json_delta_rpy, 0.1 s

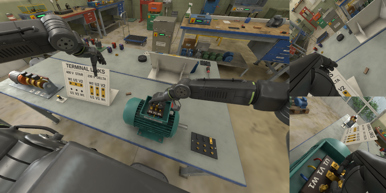R 437 65 220, 0 0 -100, 3 100 0, 10, tips 15 24 91, 15 55 92, 6 37 60, -8 36 52, -18 33 47. L 443 370 404, 0 0 -100, -98 -21 0, 81, tips 13 10 103, 18 -89 104, 3 -90 105, -11 -90 102, -24 -88 86. Base. Camera 126 27 678, 61 21 -77, 33 -94 0

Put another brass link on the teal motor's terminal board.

{"right": {"position": {"x": -0.6, "y": 0.3, "z": 6.5}, "middle": {"middle_x": 0.0, "middle_y": -0.5, "middle_z": 1.2}, "ring": {"ring_x": 0.0, "ring_y": -0.4, "ring_z": 1.3}, "little": {"little_x": 0.0, "little_y": 0.3, "little_z": 1.1}}}
